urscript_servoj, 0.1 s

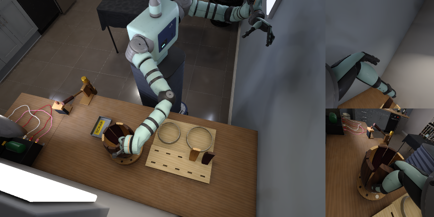R joints 69 28 97 77 -62 -119 164, 233 -669 243, -3 -41 -91, -85 50 -19, 8, tips 12 24 105, 19 43 106, 4 46 105. L joints 74 38 -27 93 87 -52 94, 540 -20 603, -4 -98 -22, -99 7 -15, 81, tips 13 10 103, 18 -89 104, 3 -89 105. Torso joints 381. Base. Camera 581 -717 1115, -31 37 -88, 82 57 -5
servoj([1.2003, 0.4920, 1.7000, 1.3514, -1.0796, -2.0694, 2.8634]) # right
rq_move(228) # right
set_thumb([0.012, 0.024, 0.105]) # right
set_index([0.019, 0.043, 0.106]) # right
set_middle([0.004, 0.046, 0.105]) # right
servoj([1.2862, 0.6570, -0.4722, 1.6163, 1.5124, -0.9157, 1.6479]) # left
rq_move(0) # left
set_thumb([0.013, 0.010, 0.103]) # left
set_index([0.018, -0.089, 0.104]) # left
set_middle([0.003, -0.089, 0.105]) # left
set_torso([0.381])
set_base([0.000, 0.000, 0.0000])

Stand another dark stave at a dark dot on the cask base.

servoj([1.2072, 0.5068, 1.7151, 1.3417, -1.0835, -2.0797, 2.8863]) # right
rq_move(255) # right
set_thumb([0.016, 0.041, 0.100]) # right
set_index([0.017, 0.033, 0.102]) # right
set_middle([0.004, 0.043, 0.104]) # right
set_base([0.000, 0.000, 0.0002])
